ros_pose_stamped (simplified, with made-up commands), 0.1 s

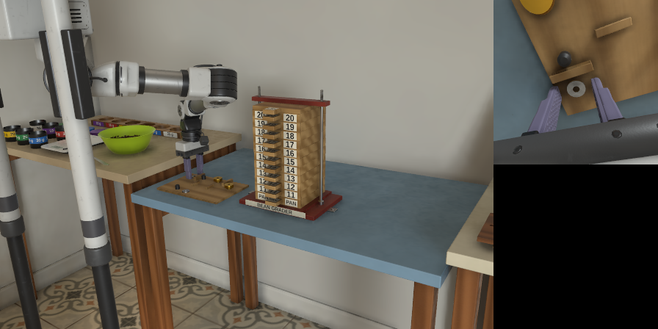R 711 29 20, -1 -1 -100, -98 18 1, 41. Base. Camera -507 -945 535, 81 50 -30, 52 -85 -4
pose: {position: {x: 0.7110, y: 0.0286, z: 0.0202}, orientation: {x: 0.642, y: -0.767, z: -0.001, w: 0.006}}
gripper: {position: 0.0414}
base: {forward: 0.0000, left: 0.0000, turn_left: 0.000}

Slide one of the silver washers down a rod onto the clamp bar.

pose: {position: {x: 0.7110, y: 0.0287, z: 0.0202}, orientation: {x: 0.642, y: -0.767, z: -0.001, w: 0.006}}
gripper: {position: 0.0041}
base: {forward: 0.0000, left: -0.0002, turn_left: 0.000}
